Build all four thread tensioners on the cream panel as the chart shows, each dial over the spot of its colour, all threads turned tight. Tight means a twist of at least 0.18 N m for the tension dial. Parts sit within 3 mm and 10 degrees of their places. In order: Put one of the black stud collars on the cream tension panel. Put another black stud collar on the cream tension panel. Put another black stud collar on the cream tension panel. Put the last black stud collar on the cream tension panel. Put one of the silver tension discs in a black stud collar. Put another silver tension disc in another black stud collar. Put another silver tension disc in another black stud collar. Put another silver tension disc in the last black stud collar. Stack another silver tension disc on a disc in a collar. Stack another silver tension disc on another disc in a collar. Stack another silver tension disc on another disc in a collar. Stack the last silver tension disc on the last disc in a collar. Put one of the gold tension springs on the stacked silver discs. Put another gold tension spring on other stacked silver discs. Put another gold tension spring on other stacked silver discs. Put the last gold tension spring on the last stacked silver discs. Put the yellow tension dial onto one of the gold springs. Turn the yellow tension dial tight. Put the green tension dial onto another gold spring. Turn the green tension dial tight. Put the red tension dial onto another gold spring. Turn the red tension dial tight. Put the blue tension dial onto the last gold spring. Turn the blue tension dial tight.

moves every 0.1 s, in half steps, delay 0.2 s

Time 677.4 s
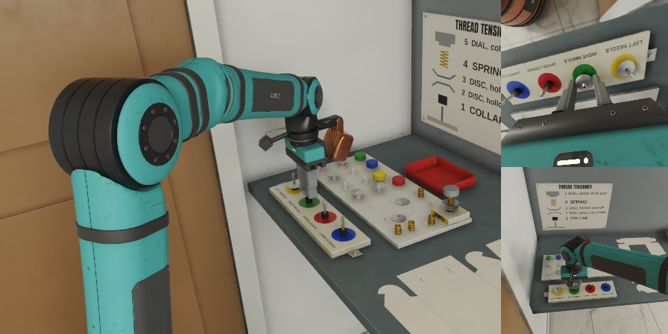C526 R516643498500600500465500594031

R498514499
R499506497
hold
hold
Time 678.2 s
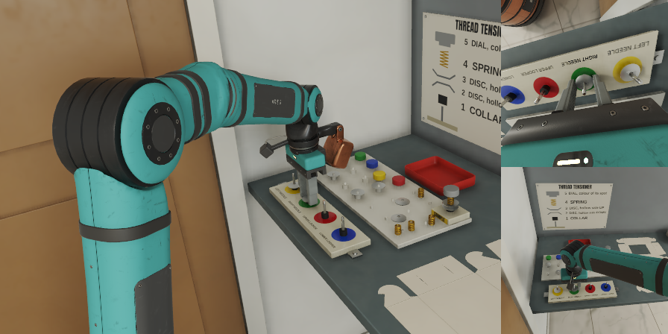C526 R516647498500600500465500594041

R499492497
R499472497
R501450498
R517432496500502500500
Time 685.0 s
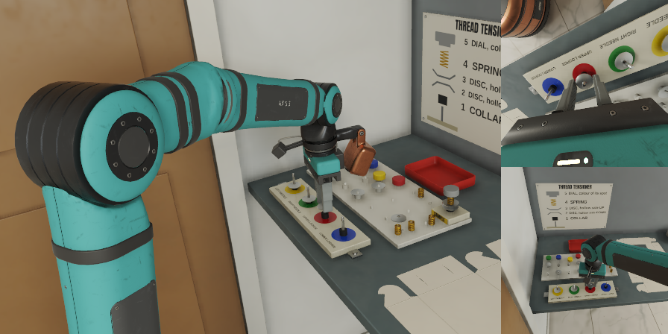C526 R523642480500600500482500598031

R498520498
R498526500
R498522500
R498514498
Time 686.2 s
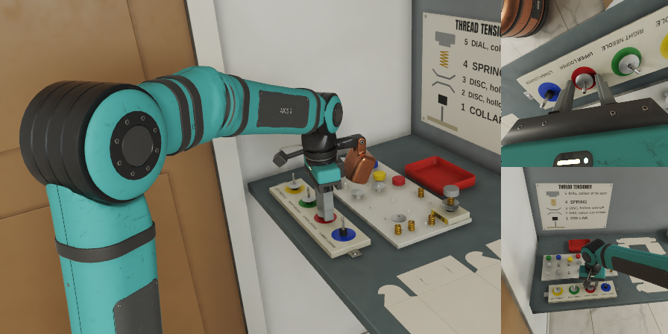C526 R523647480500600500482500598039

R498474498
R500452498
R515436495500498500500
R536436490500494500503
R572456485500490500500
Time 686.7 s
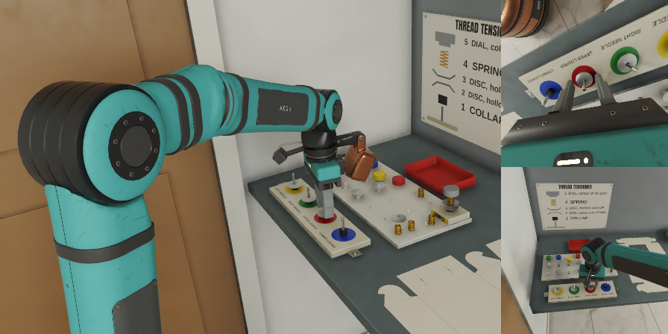C526 R524643480500600500482500598039

R600482478500486500500
R622502472500484500500
R632510470500482500500
R631512471500484498500
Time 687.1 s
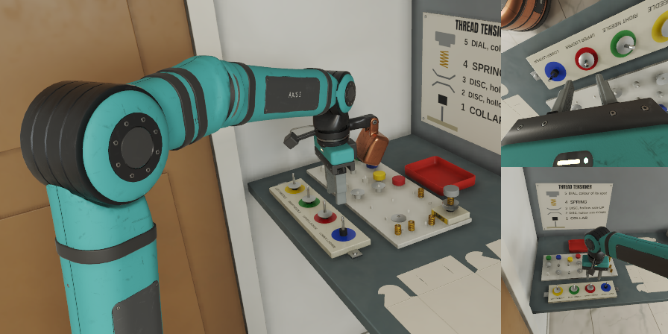C526 R535637478500600500477500597042

R621514473501484498500
R594518478501488498500
R562522484
R533520490500496500500
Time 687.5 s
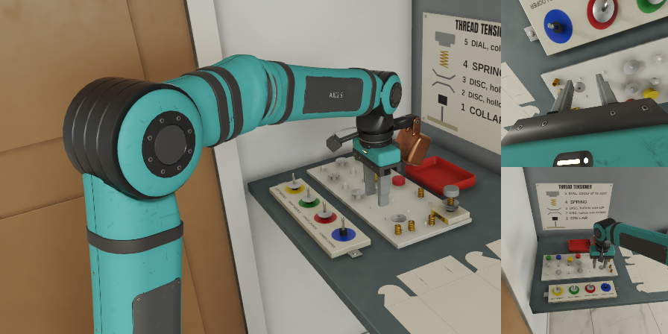C526 R553639474500600500469500595042

R513516494
hold
R501502498
hold
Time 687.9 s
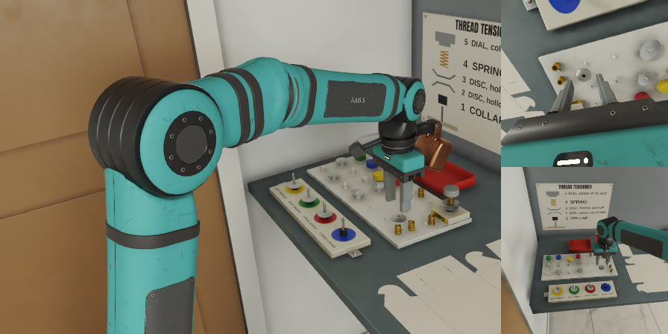C526 R561642472500600500466500594042

hold
R499510497
R499522497
R499534497
R499534497
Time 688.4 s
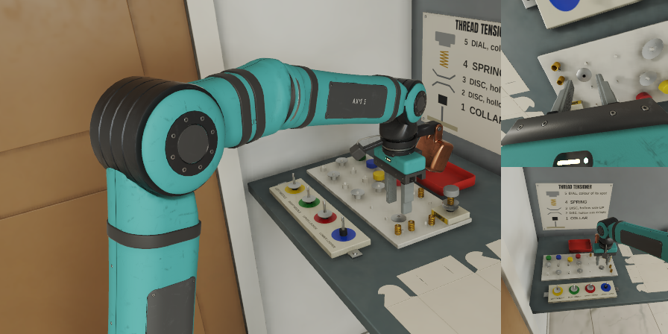C526 R561643472500600500466500594042

R497528497
R497518497
R499508497
R499502497
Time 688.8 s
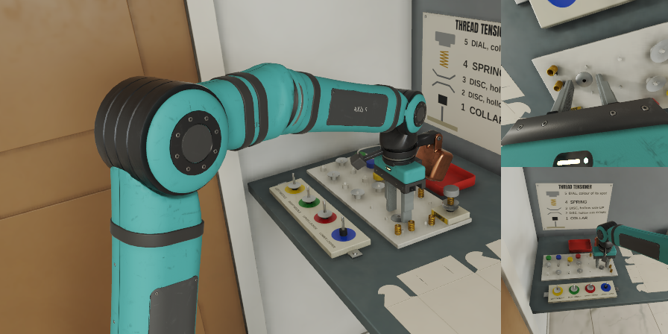C526 R561649472500600500466500594042

hold
R499500497501500498484
hold
hold
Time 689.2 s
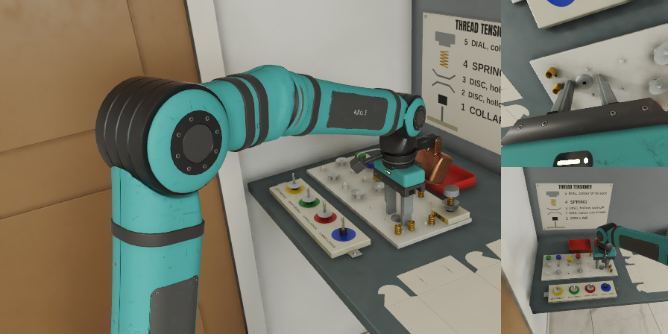C526 R561650472500600500466500594042

hold
R499500497500498500494
hold
hold
R501500498500500500500
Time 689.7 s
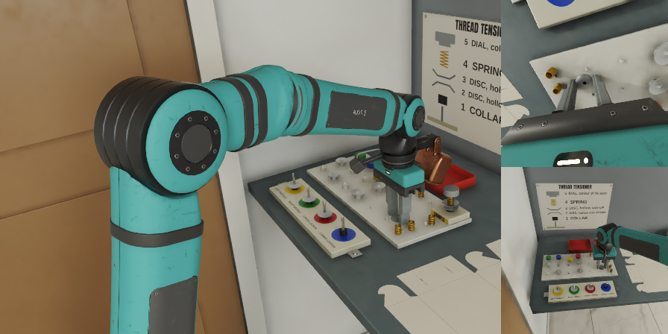C526 R561650472500600500466500594031

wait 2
R499476497
R491452497
R462430486
R431424474
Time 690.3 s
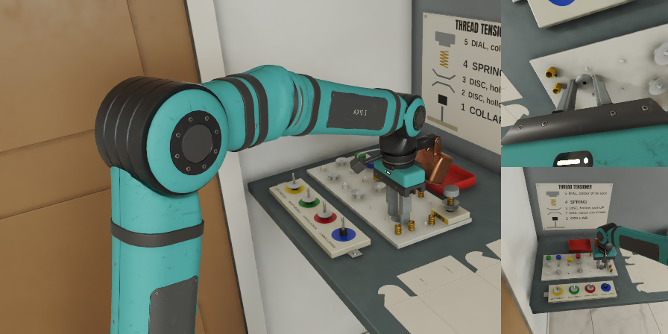C526 R561650472500600500465500594031

R399434463
R379448458
R374460455
R379470457
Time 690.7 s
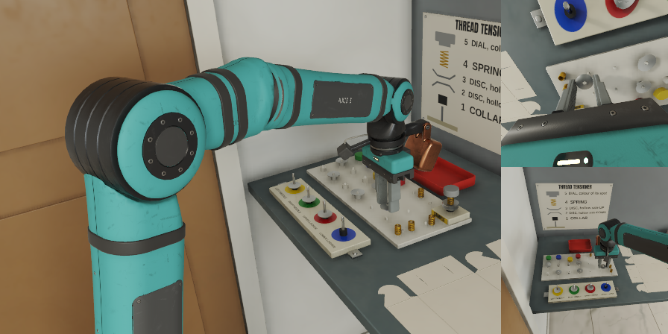C526 R553639469501600500465500594031

R406490465
R436510476
R468526488
R487530495
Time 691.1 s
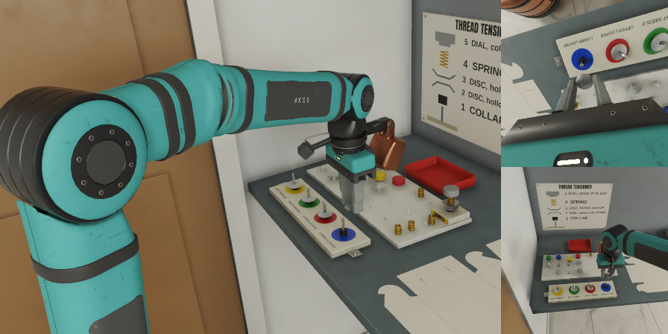C526 R534634463501600500465500594031

R495526496
R497518497
hold
hold
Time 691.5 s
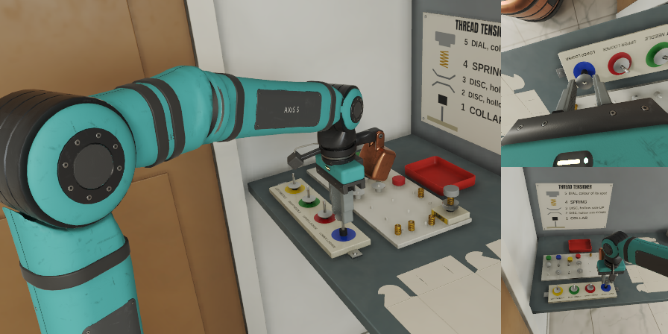C526 R530639462500600500465500594031

hold
hold
R499504497
R497508497
R501508498
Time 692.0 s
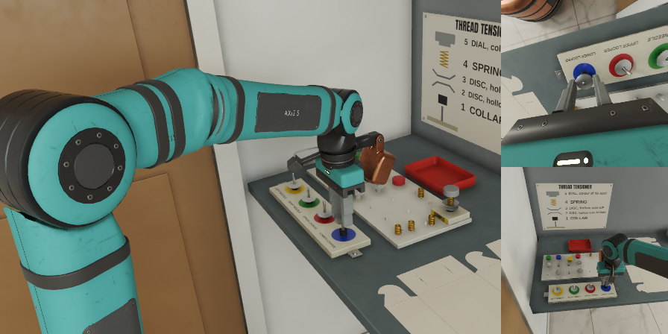C526 R530640462500600500465500594031

R502504501
hold
R499502502
R499498497
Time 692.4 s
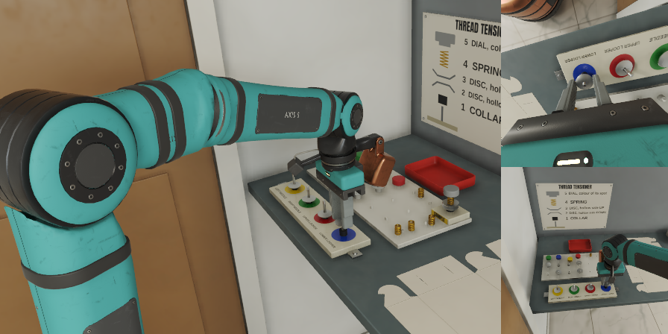C526 R530641462500600500465500594031

R500500496
R500510496
R499522497
R498526499
R498524499
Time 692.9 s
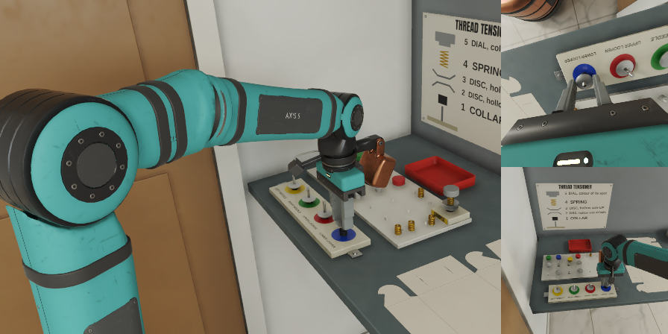C526 R530642462500600500465500594031

hold
hold
R499500497
hold
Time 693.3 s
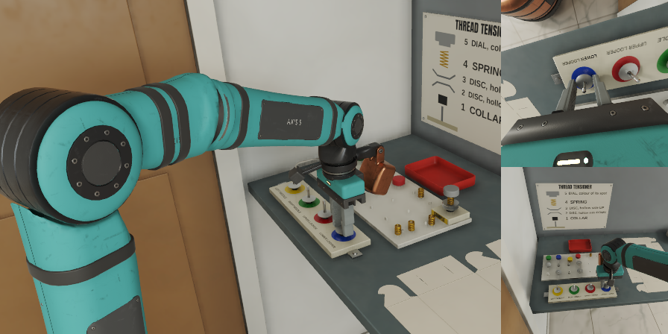C526 R530646462500600500465500594031

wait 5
R499500497500500500510
R499500497500500500508
hold
hold
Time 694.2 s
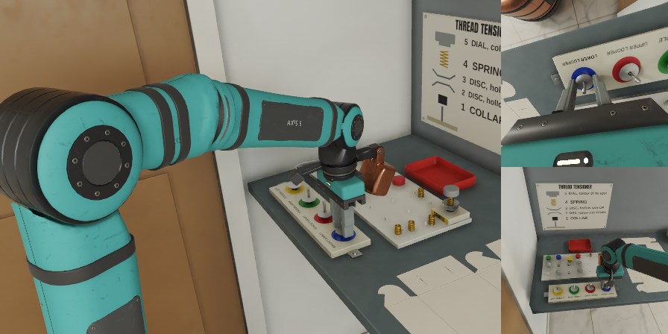C526 R530647462500600500465500594041

R499484497
R499464497
R502442507
R504432523
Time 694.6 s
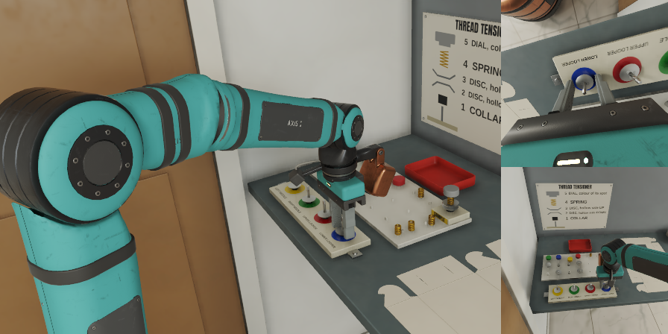C526 R530647462500600500465500594039

R508440552
R512464583
R517484611500500500503
R519498627
